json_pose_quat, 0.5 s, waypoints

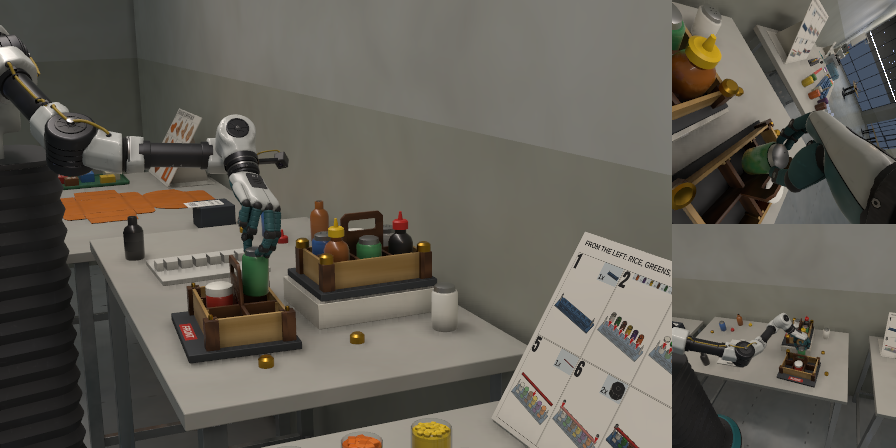R 293 -763 1012, -26 -5 -97, 9 -100 3, 33, tips 16 21 124, 24 70 125, 7 69 125, -10 40 63, -20 36 58. Base. Camera -465 -2212 1431, 53 82 -23, 84 -55 -2
{"arm": {"position": [0.293, -0.763, 1.012], "rotation": [0.022, 0.990, 0.042, -0.130], "gripper": 0.033, "thumb": [0.016, 0.021, 0.124], "index": [0.024, 0.070, 0.125], "middle": [0.007, 0.069, 0.125], "ring": [-0.010, 0.040, 0.063], "little": [-0.020, 0.036, 0.058]}, "base": [0.000, 0.000, 0.000]}

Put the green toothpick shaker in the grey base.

{"arm": {"position": [0.291, -0.763, 0.965], "rotation": [0.024, 0.993, 0.041, -0.112], "gripper": 0.019, "thumb": [0.016, 0.030, 0.123], "index": [0.024, 0.066, 0.125], "middle": [0.007, 0.065, 0.124], "ring": [-0.010, 0.041, 0.063], "little": [-0.019, 0.036, 0.058]}}
